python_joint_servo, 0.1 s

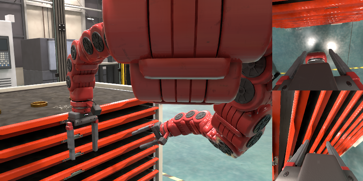R joints 12 9 23 14 96 -18 9, 688 -428 -8, 88 20 -44, -36 -33 -87, 62. L joints -60 38 25 -7 -18 -25 17, 624 -80 65, 0 0 -100, 0 -100 0, 80. Torso joints 601. Camera -8 376 380, 65 -74 -15, -75 -66 -1
right.servo_j([0.212, 0.159, 0.406, 0.245, 1.680, -0.320, 0.158])
right.gripper.move(0.062)
left.servo_j([-1.043, 0.657, 0.435, -0.129, -0.313, -0.444, 0.289])
left.gripper.move(0.080)
torso.move(0.601)

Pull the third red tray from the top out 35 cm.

right.servo_j([0.205, 0.129, 0.352, 0.268, 1.715, -0.239, 0.242])
